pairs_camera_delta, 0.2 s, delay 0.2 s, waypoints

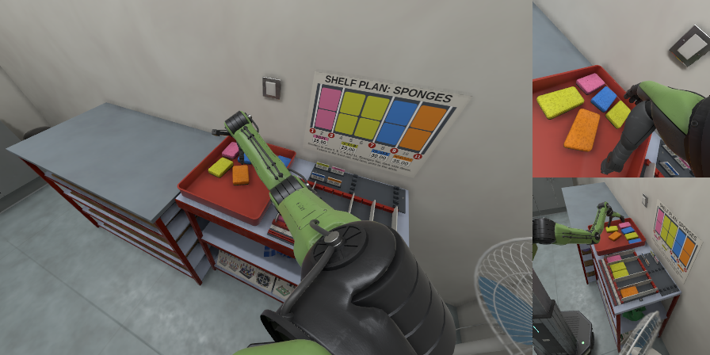R -85 -109 860, 2 68 74, 12 -73 67, 96, tips 15 -22 118, 21 115 118, 4 115 120, -13 116 116. Base. Head -49 46. Camera 714, 0 -70 -72

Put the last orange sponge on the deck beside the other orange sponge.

position x=+0 y=+42 z=+43 rotation rx=+0.2 ry=-0.2 rz=+0.2 thumb thumb_x=+0 thumb_y=+0 thumb_z=+0 index index_x=+0 index_y=+0 index_z=+0 middle middle_x=+0 middle_y=+0 middle_z=+0 ring ring_x=+0 ring_y=+0 ring_z=+0 | base forward=+1 left=+0 turn_left=+0.0
